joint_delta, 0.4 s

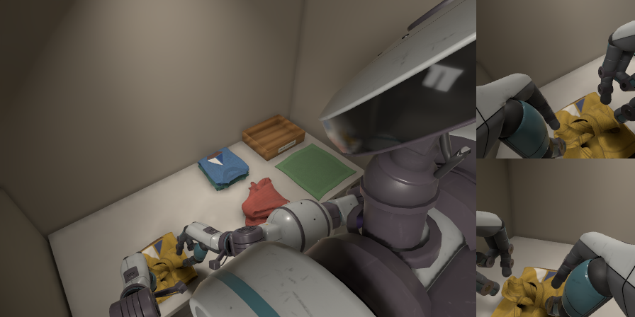R joints 37 30 -73 128 -16 -71 95, 462 128 887, 24 49 -84, 97 -7 23, 6, tips 21 40 153, 24 77 155, 9 55 93. L joints -8 18 5 137 21 -63 10, 468 241 887, 23 -15 -96, -97 4 -24, 6, tips 21 -39 153, 24 -77 155, 9 -54 93. Torso joints 539. Base. Camera 1 269 1701, 58 -45 -68, -62 -78 -2

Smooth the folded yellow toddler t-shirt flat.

R519498518500574483487501t500500501i500500500m500500500 L544512493494510423518500t500501500i500500500m500500500 B500500500
